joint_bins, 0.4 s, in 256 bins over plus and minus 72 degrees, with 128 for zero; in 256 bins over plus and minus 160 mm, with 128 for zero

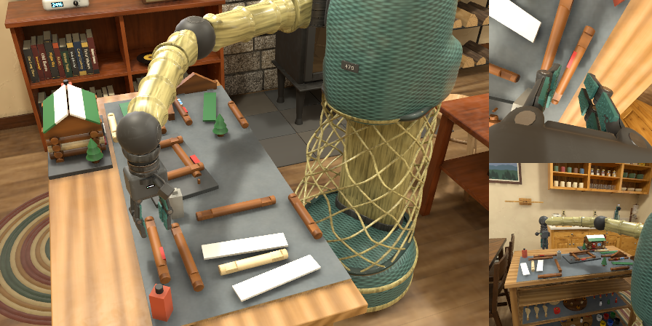R joints 93 10 84 46 96 88 -32, 997 -22 109, 0 0 -100, 93 -38 0, 44. Torso joints 600. Base. Camera 1498 679 851, -62 -53 -57, -65 76 -1

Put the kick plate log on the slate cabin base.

126 129 127 130 127 125 141 99 128 128 128 128
